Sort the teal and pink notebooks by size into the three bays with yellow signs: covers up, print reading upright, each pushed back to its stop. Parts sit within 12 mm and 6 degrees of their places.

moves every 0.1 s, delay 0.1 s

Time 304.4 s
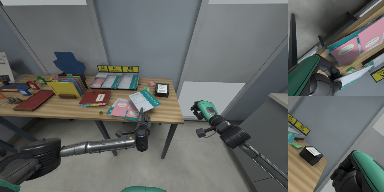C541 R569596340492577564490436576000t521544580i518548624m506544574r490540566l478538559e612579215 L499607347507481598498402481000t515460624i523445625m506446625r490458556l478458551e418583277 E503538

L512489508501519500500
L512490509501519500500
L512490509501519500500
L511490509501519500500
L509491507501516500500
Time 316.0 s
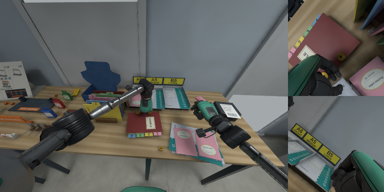C541 R569596340492577564490436576000t521544580i518548624m506544574r490540566l478538559e612579215 L504618364514574566516432572014t514467624i524438625m506438625r490460566l478461560e443569295 E503538

L530497497497519501500
L529498497497517501500
L523503499498511500500
L516509502499505500500
L508509508
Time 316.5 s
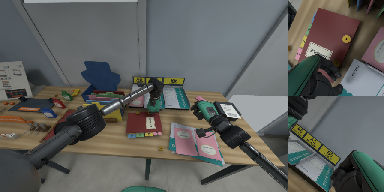C541 R569596340492577564490436576000t521544580i518548624m506544574r490540566l478538559e612579215 L519618363530577557536436568014t514467624i524438625m506438625r490460566l478461560e454564297 E503538

L503503514e514488503
L501500517e513483505
L501499516e514483504
L500499510e509490502
L500496502e500495502
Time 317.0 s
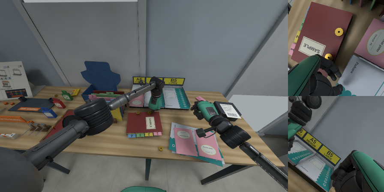C541 R569596340492577564490436576000t521544580i518548624m506544574r490540566l478538559e612579215 L520620370530577556536436568015t514467624i524437626m506438625r490460566l478461560e463558298 E503538

L498483491i500502500e482498505
L497469482501500499500e469499506
L493467477504498498500
L489474477508497497500
L485484478511496496500
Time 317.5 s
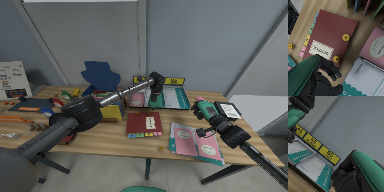C541 R569596340492577564490436576000t521544580i518548624m506544574r490540566l478538559e612579214 L519609363531574560534432565014t514467624i524439626m506438625r490460566l478461560e452557300 E503538

L483490481514495495500
L482493482515494494500e460515488
L482493483516494494500e463515486
L482493483516494494500
L482494483515494494500
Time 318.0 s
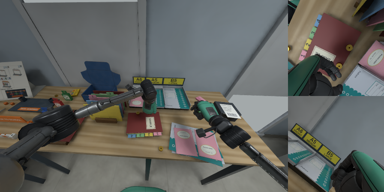C541 R569597340492577564490436576000t521544580i518548624m506544574r490540566l478538559e612579215 L509602354530550582520413546014t514467624i524439626m506438625r490460566l478461560e427565294 E503538

L483493483515494494500
L482494483516494494500
L482494483516494494500
L483494484515494494500
L487495487512496496500
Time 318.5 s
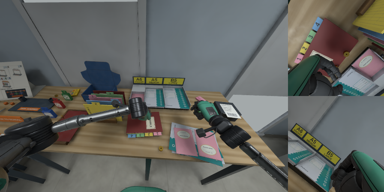C541 R569596340492577564490436576000t521544580i518548624m506544574r490540566l478538559e612579215 L501598346525525594508403524014t514467624i524439626m506438625r490460566l478461560e415568287 E503538

L491496491509497497500
L496498496
hold
hold
L500500500
B494499500
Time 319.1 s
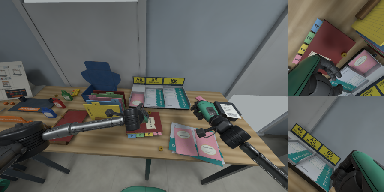C541 R569596340492577564490436576000t521544580i518548624m506544574r490540566l478538559e612579215 L497597343522514596503401514014t514467624i524439626m506438625r490460566l478461560e410570283 E503538

B482496500
B469493500
B457490499
B447489499
B440487499
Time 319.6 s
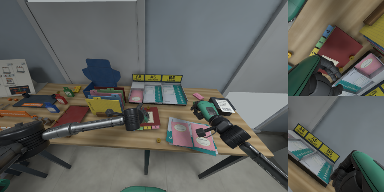C541 R569597340492577564490436576000t521544580i518548624m506544574r490540566l478538559e612579214 L497597343522514596503401514014t514467624i524439626m506438625r490460566l478461560e410570283 E503538

B437486500
B436486500
B438486499
B442487499
B449489499
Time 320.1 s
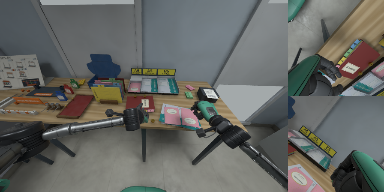C541 R569596341492576564490436576000t521544580i518548624m506544574r490540566l478538559e611579218 L497597343522514596503401514014t514467624i524439626m506438625r490460566l478461560e410570287 E503538

B459491500
B470493500
B483496500
hold
hold
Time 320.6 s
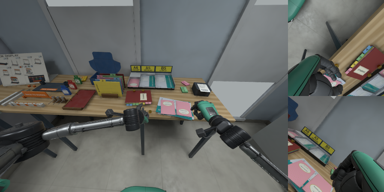C540 R568596341492576564490435576000t521544580i518548624m506544574r490540566l478538559e612579216 L497596344522514597503401513014t514467624i524439626m506438625r490460566l478461560e410570285 E503538

hold
hold
hold
hold
hold
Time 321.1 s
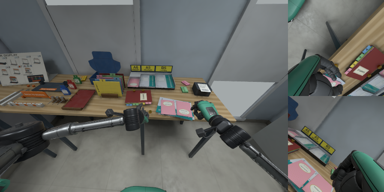C541 R569596341492576564490436576000t521544580i518548624m506544574r490540566l478538559e612579215 L497597343522514596503401514014t514467624i524439626m506438625r490460566l478461560e410570284 E503538

hold
hold
hold
R496503507 L491500500500499500500t501503501i500497500m500498501
R492508516499500500500 L480501501t501509501i500492500m500492501
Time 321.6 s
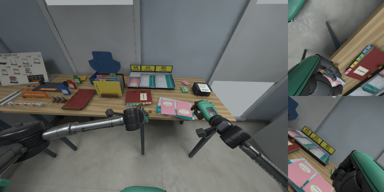C541 R568597341492577564490436576000t521544580i518548624m506544574r490540566l478538559e612579215 L497597343522514596503401514014t514467624i524439626m506438625r490460566l478461560e410570283 E503538

R485515529498499500500 L465503503501498500500t500514500i500487500m500487500
R480520538497499500500 L454504504502496500500t500517500i500484500m500484500
R477522544497499499500 L447504505501496500500i500488500m500488500
R476523544497498499500 L446504505501496499500t500507500
R475523544 L446503504501496499500
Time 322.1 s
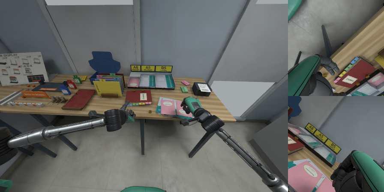C541 R560606358492579560489439579000t521544580i518548624m506544574r490540566l478538559e606587231 L476598345517513598503401513052t515486625i524420626m506420626r490460566l478461560e396564274 E503538

R476523544498499500500 L447504504502496500500
R477523543497499500500 L447504504502496500500
R479524541 L446504505501495500500
R481526537499499500500 L446504505501495500500
R483526530 L448504505501496500500
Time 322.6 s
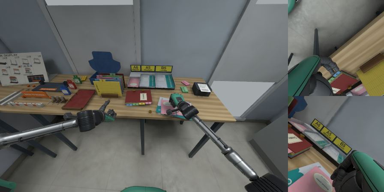C541 R547618380491582557487442581000t521544580i518548624m506544574r490540566l478538559e591591253 L447600347509510599501401510054t515488625i524419626m506419626r490460566l478461560e381552258 E503538

R490520517 L457503503501497500500
R496514505 L469502502501498500500
R501509500 L484501501
R501506499 L496500500500499500500
Ri499500500
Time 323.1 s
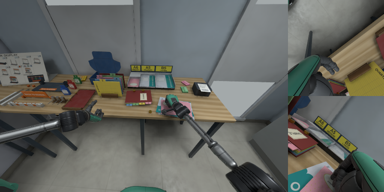C541 R544626387490582557487442581000t521544580i518548625m506544574r490540566l478538559e581592261 L430602349505508599500400508054t515488625i524419626m506419626r490460566l478461560e376543249 E503538

R501504500
L500500501
hold
R501503501
R501498506
R500493513
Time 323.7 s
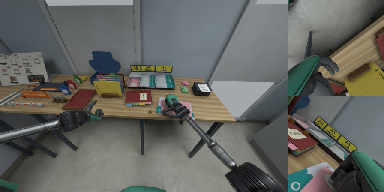C541 R544626387490581557487442580000t521544580i517548625m506544574r490540566l478538559e581593261 L430602349505509600500400509054t515488625i524419626m506419626r490460566l478461560e376544249 E503538

R498494527
R496498535
R497503526
R499506509
R499506494
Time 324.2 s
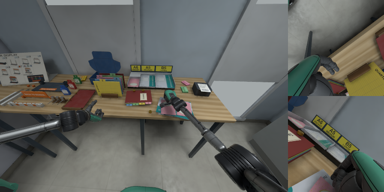C541 R543626399491582557487443581000t521544580i517548625m506544574r490540566l478538559e575586272 L431602349505509600500400509054t515488625i524419626m506419626r490460566l478461560e376543248 E503538

R498501487
R496500483
R492500481
R490500480e504511483
R491500480
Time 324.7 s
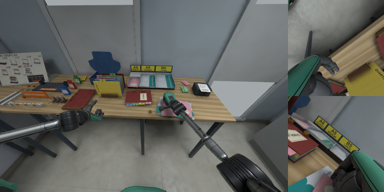C541 R540627392490582557487442581000t521544580i517548625m506544574r490540566l478538559e576591266 L430602349505509600500400509054t515488625i524419626m506419626r490460566l478461560e376544249 E503538

R492500480
R493500480
R495500484
R496500489
R498499495
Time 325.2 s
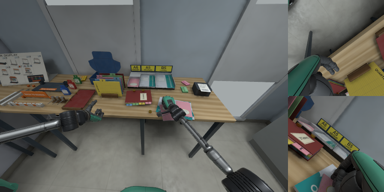C541 R537626382491582557487442581000t521544580i517548625m506544574r490540566l478538559e577595257 L430602349505509600500400509054t515488625i524419626m506419626r490460566l478461560e376543249 E503538

R499500498
hold
hold
R500493499
R502486496500498500500
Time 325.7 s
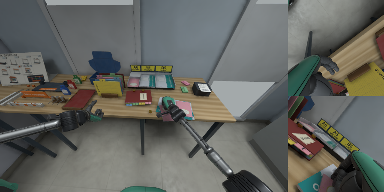C541 R536626381491582557487443581000t521544580i517548625m506544574r490540566l478538559e577596256 L430602349505509600500400509054t515488625i524419626m506419626r490460566l478461560e376543249 E503538

R507480485502493501500
R513478472503488501500
R516477462504484502500
R517476459504483502500
R516477458504483503500
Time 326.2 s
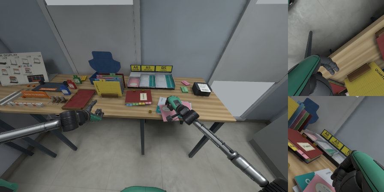C541 R541616369479579558474438574000t521544580i517548625m506544574r490540566l478538559e595590250 L430602349505509600500400509054t515488625i524419626m506419626r490460566l478461560e376543249 E503538

R515478460504483503500
R513483468503486502500
R510487478502490501500
R505493489501494501500
hold
